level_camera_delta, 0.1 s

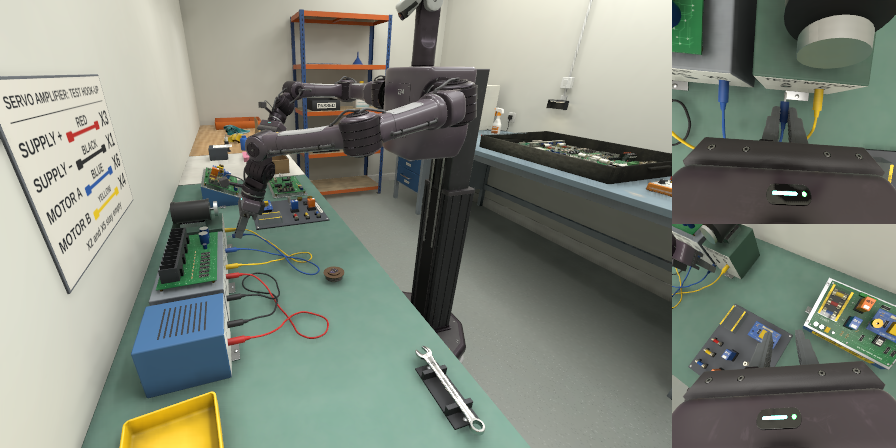R -298 279 1294, -41 74 -53, -79 0 61, 32. L -293 444 879, -37 92 -13, -31 0 95, 11. Base. Camera 505, 0 43 91, 100 0 0

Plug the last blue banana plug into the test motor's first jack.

R500500500 L492499497500500500489
